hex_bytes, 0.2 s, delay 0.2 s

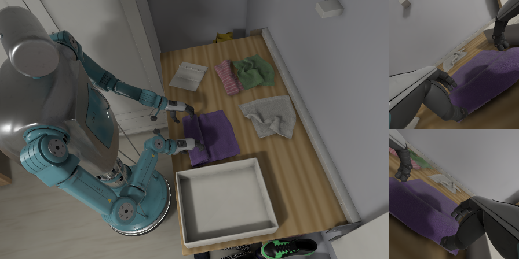R -124 1064 575, 17 97 15, 97 -19 16, 55, tips 15 12 124, 21 82 125, 4 82 125. L -162 1064 751, 21 97 -8, -96 19 -20, 56, tips 15 -11 124, 21 -82 126, 4 -82 125. Base. Camera 1915, -9 84 54, 99 11 0

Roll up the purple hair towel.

7E37DD8CA76D80180A6CF8008008008008008008008008007E78248CA8917FC7F66DF800800800801811800800800800800800800
